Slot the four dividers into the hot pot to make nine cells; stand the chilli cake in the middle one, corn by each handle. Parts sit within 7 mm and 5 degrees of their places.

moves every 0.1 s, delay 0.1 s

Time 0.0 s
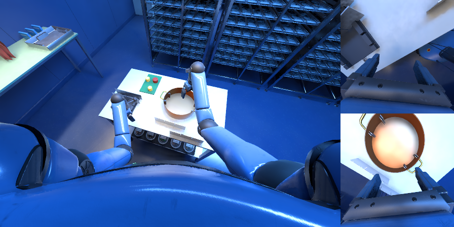C561 R533663381496600508587500549094e546632303 L423697357502600508549506413094e440649275

hold
B500502497
B500506489
B501512478
L499500500 B502517468
B503523458
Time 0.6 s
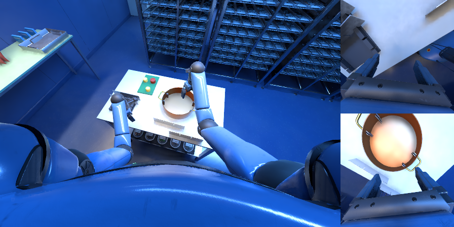C561 R532663382496600508587500549094e545632303 L422697357502600508549506413094e440649274

B503528449
B504532441
B504535434
B505538429
B506541425
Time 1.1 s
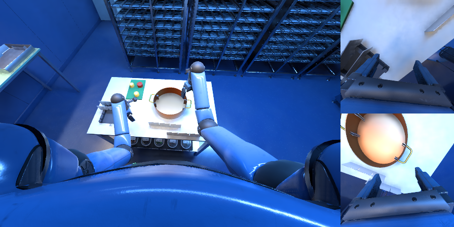C561 R533663382496600508587500549094e546632304 L423697357502600508549506413094e441649273

B506542423
B506542421
B506541422
B506540425
R501500500 B505538429
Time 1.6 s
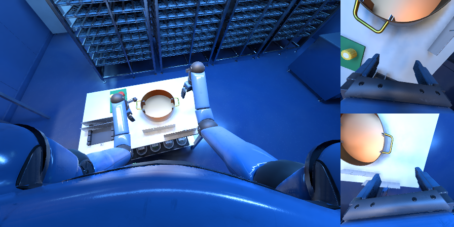C561 R533663382496600508587500549094e546632304 L423697357502600508549506413094e441649273

B504535434
B503532441
B503528448
B503523457
B502517468
